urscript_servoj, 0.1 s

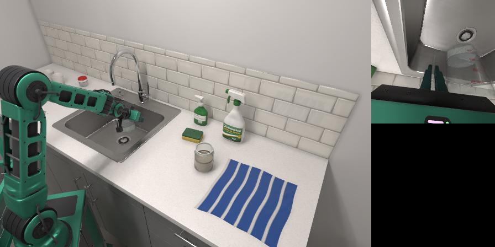R joints -49 15 3 120 -3 -1 -4, 652 478 940, 37 60 -71, -84 54 2, 9. Camera 689 -616 1713, 15 78 -60, 98 -20 -2
servoj([-0.8600, 0.2662, 0.0471, 2.0966, -0.0600, -0.0089, -0.0687])
rq_move(236)

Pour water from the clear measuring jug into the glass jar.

servoj([-0.8306, 0.1652, 0.0304, 2.1400, -0.0301, 0.0453, -0.0244])
rq_move(254)
